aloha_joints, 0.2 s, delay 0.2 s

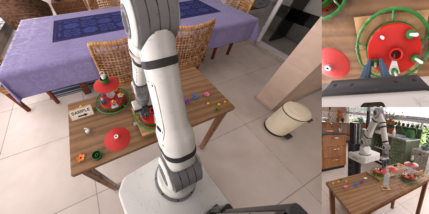R joints 7 24 134 0 22 -1, 428 -45 85, 0 0 -100, -12 -99 0, 21. Torso joints 476. Base. Head -31 52. Camera -12 111 740, 53 -32 -79, -51 -86 0
[0.122, 0.413, 2.339, 0.006, 0.389, -0.011, 0.19, 0.476, 0.000, 0.000, 0.000, -0.540, 0.906]

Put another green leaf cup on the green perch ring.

[0.122, 0.442, 2.342, 0.007, 0.355, -0.011, 0.00, 0.476, 0.000, 0.000, 0.000, -0.538, 0.907]
